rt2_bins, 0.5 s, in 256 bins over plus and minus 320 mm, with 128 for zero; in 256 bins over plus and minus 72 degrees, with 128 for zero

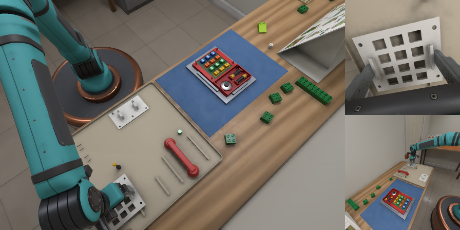R 691 -376 30, 2 7 -100, 27 96 7, 101. Camera 846 -274 646, -27 33 -91, 81 59 -3

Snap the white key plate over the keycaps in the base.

0 127 150 153 128 128 128 49
